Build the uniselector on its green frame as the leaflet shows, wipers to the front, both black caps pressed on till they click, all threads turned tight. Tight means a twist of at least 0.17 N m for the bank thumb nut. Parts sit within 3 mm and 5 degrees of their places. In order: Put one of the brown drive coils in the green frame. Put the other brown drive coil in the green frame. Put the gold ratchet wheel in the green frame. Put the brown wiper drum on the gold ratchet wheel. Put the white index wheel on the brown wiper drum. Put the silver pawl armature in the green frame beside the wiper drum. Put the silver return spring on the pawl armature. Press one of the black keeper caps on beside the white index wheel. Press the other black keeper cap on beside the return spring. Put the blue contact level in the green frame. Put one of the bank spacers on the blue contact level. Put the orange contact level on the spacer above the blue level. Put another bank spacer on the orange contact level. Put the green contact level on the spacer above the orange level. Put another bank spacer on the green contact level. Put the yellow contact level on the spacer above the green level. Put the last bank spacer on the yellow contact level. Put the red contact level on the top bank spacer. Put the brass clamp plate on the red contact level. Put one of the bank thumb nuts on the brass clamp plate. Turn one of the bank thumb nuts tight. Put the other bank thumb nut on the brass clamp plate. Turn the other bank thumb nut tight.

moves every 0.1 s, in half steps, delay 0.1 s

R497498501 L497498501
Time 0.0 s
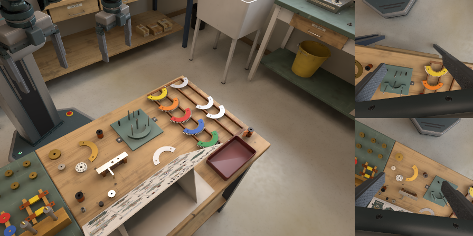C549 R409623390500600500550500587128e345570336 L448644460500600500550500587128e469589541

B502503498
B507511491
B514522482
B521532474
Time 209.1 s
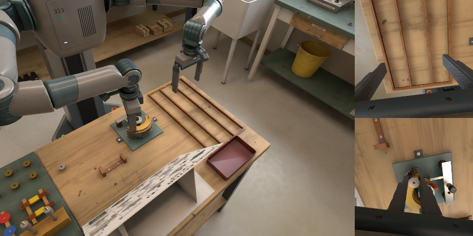C549 R468687398500600500461500592024e394614357 L522680458500600500426500433128e546613539

R498498499500544500500e503498499
R498498499500590500500
R497498501500626500500
R497498501500640500500
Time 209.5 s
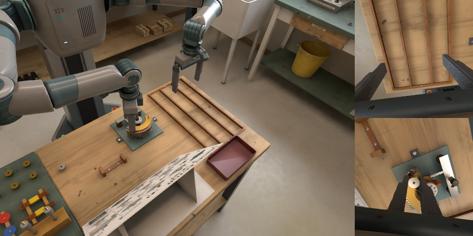C549 R468687398500600500500500600024e394613357 L522680458500600500426500433128e546613539

R497498501500644500500
R497498501500644500500e503500499
R497498501500644500500
R497498501500644500500
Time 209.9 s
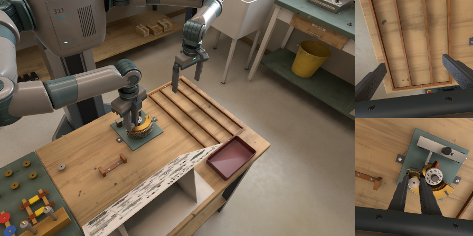C549 R468687398500600500574500568024e394613357 L522680458500600500426500433128e546613539

R497498501500646500500
R497500503500646500500
R499500504500646500500e504502501
R499500504500644500500
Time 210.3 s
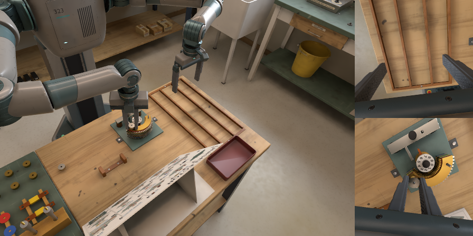C549 R468687398500600500600500490024e394614357 L522680458500600500426500433128e546613539

R499500502500644500500
R499500502500644500500
R499500502501646498500
R501500503501646498500
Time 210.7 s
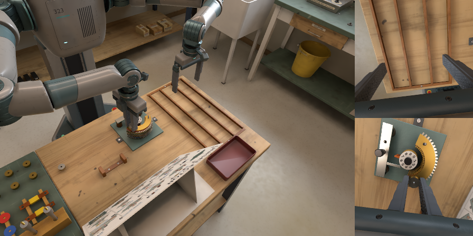C549 R467687398499600500560500420024e394614357 L522680458500600500426500433128e546613539

R501500503501646498500e502502501
R501500503501644498500
R502500501498644499500
R502500501498644499500
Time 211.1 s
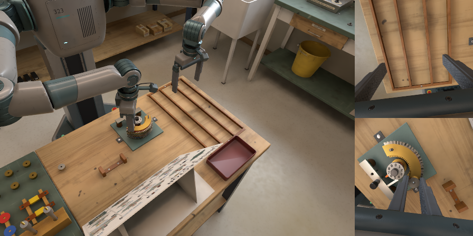C549 R467687398499600500480500402024e394614357 L522680458500600500426500433128e546614539

R502500501498646499500
R500500500499646497500
R500500500499646497500e500502500
R501498498499644497500
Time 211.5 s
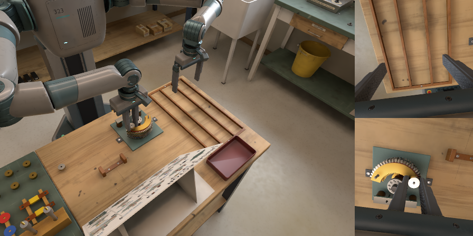C549 R468687398500600500414500449024e394615357 L522680458500600500426500433128e546613539

R501498498500644500500
R501498498500644500500
R501498498500646500500
R498498499498638499500
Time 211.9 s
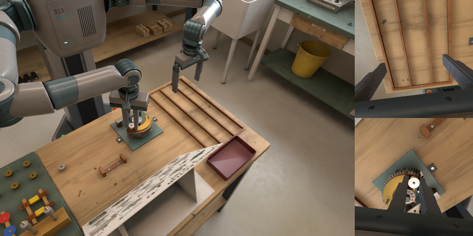C549 R468687398500600500404500530024e394616357 L522680458500600500426500433128e546613539

R498498499498600499500
hold
hold
hold
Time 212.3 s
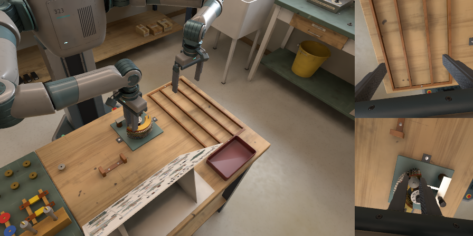C549 R468687398500600500426500567024e394616357 L522680458500600500426500433128e546613539

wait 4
R496498499
hold
hold
R496498499500456500511e500496500
R496498499500410500500
R496498499500376500500
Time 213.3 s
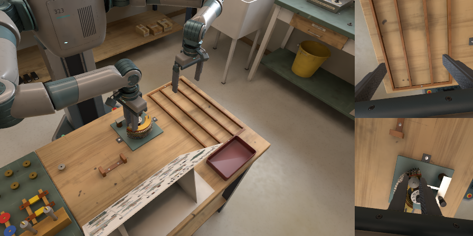C549 R468687398500600500419500558035e394615357 L522680458500600500426500433128e546613539

R496500499500364500500
R497500501500362500500
R497498501500360500500
R497498501500360500500e502496501
